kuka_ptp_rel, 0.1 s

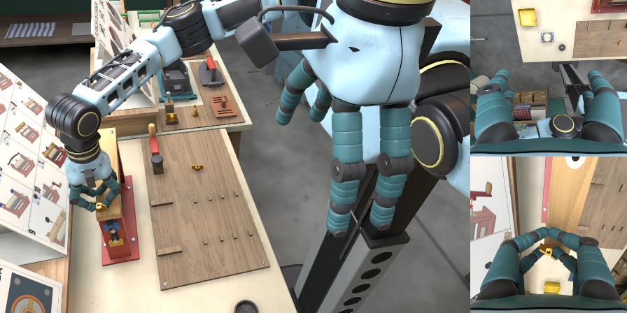R joints 68 10 -82 57 69 -82 -142, 552 -53 1012, 0 -1 -100, -99 -16 0, 0, tips 19 -7 128, 19 6 127, -19 13 130, -19 -14 130. L joints 169 72 -119 124 -44 116 -34, 272 282 1418, 0 0 -100, 0 -100 0, 112, tips 19 66 131, 19 -66 131, -19 -66 131, -19 66 131. Torso joints 899. Base. Camera 418 487 1636, -21 -69 -69, -97 22 7

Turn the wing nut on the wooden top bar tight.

R: PTP_REL {A1 -0.25, A2 0.28, A3 0.18, A4 1.10, A5 -0.29, A6 -0.40, A7 11.63}
R: GRIP(11.0)
L: PTP_REL {A1 0.02, A2 -0.06, A3 0.02, A4 -0.10, A5 0.04, A6 0.05, A7 -0.03}
